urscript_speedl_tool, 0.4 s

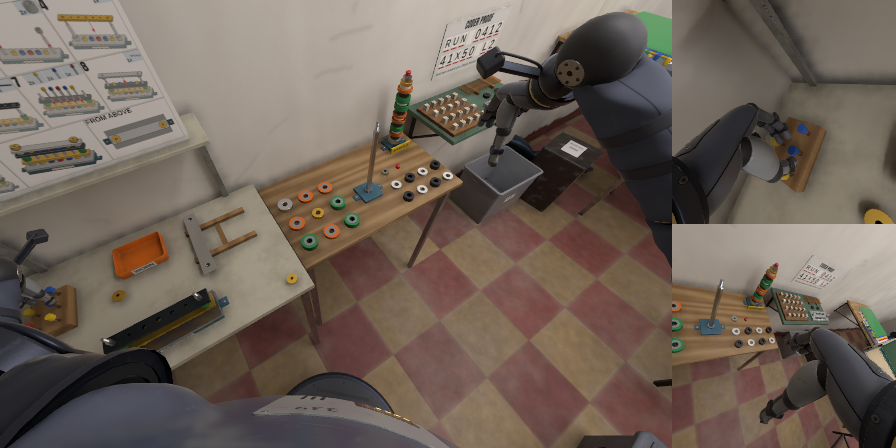R 294 332 432, 0 100 0, 18 0 98, 96, tips 15 -12 123, 21 106 124, 4 106 125, -13 107 122, -28 104 102. L -708 639 227, 0 100 0, 99 0 -14, 26, tips 15 -26 124, 23 -67 125, 6 -67 125, -10 -40 66, -21 -39 59. Base. Camera 1520, 0 82 58, 100 0 0

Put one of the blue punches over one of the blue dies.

speedl(in_tool([0.000, 0.000, 0.000, 0.00, 0.00, 0.00]), a=5) # right
rq_move(0) # right
set_thumb([0.000, 0.000, 0.000]) # right
set_index([0.000, 0.000, 0.000]) # right
set_middle([0.000, 0.000, 0.000]) # right
set_ring([0.000, 0.000, 0.000]) # right
set_little([0.000, 0.000, 0.000]) # right
speedl(in_tool([-0.001, 0.002, 0.033, 0.00, 0.00, 0.00]), a=5) # left
rq_move(199) # left
set_thumb([0.001, -0.009, -0.001]) # left
set_index([0.000, 0.007, 0.000]) # left
set_middle([0.000, 0.007, 0.000]) # left
set_ring([0.000, 0.000, 0.000]) # left
set_little([0.000, 0.000, 0.000]) # left
set_base([0.000, 0.000, 0.000])
